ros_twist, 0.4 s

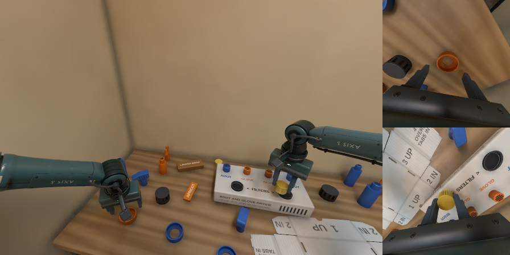R 463 -409 124, 0 -1 -100, 82 58 0, 37. L 541 126 51, 26 3 -96, -10 99 0, 80. Base. Head -12 27. Camera 119 -18 561, 87 -18 -46, -20 -98 0

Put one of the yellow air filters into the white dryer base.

right_twist: {linear: {x: 0.004, y: -0.087, z: -0.013}, angular: {x: 0.00, y: 0.00, z: 0.00}}
right_gripper: {position: 0.034}
left_twist: {linear: {x: 0.000, y: 0.000, z: 0.000}, angular: {x: 0.00, y: 0.00, z: 0.00}}
left_gripper: {position: 0.080}
cmd_vel: {linear: {x: 0.000, y: 0.000}, angular: {z: 0.000}}
head: {pan: 0.00, tilt: 0.00}
